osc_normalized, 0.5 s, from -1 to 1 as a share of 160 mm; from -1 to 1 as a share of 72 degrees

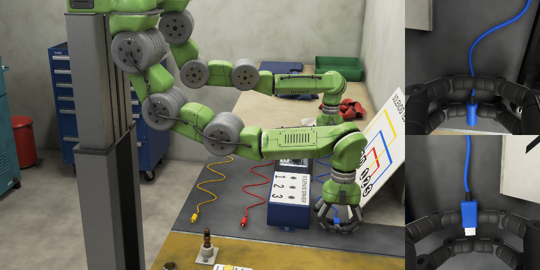R 617 -257 -3, 1 -1 -100, 100 -4 1, 12, tips 19 -16 129, 18 11 129, -18 6 127, -18 -5 126. L 614 274 -5, 0 0 -100, -100 -7 0, 0, tips 18 5 128, 18 -4 128, -18 -12 128, -18 11 127. Base. Camera 484 -1344 682, -19 91 -37, 98 20 -1

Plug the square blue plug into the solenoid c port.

[-0.024, -0.193, 0.005, 0.000, 0.000, 0.000, 1.00, 0.001, -0.093, 0.058, 0.000, 0.128, 0.099, 0.000, 0.123, 0.100, 0.000, -0.127, 0.104, 0.000, 0.000, 0.000, 0.000, 0.000, 0.000, 1.00, 0.000, 0.000, 0.000, 0.000, 0.000, 0.000, 0.000, 0.000, 0.000, 0.000, 0.000, 0.000, 0.000, 0.000, 0.000]
